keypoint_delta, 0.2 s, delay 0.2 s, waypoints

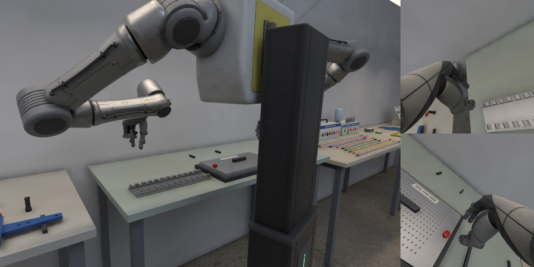R 362 267 1341, 0 100 0, -64 0 77, 41, tips 14 22 134, 26 79 136, 7 79 135, -11 44 71. L -246 224 942, 0 100 0, 78 0 -63, 20, tips 15 -26 134, 17 -76 136, 7 -47 80, -11 -43 71. Base. Camera 1261, 0 18 98, 100 -2 0

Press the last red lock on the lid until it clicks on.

R514449516506499496500501502t500500500i500500500m500501500r500500499 L500500499497500503504500497t500500500i500500499m500500500r500500499 B500500500
